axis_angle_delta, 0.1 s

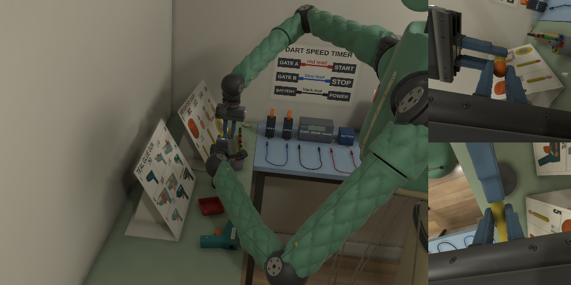R 627 -310 1053, 0 1 -100, 100 -3 0, 18. L 630 -271 1050, 0 -100 0, 0 0 -100, 19. Base. Camera 444 1356 1888, 13 -88 -46, -98 -17 5

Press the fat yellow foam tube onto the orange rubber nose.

right position: 0.0 -0.1 0.0; rotation: -0.24 0.85 0.46 0.1; gripper: 1.6
left position: 0.1 0.3 0.0; rotation: -0.20 0.19 0.96 0.1; gripper: 1.0
base: 0.0 0.0 0.0
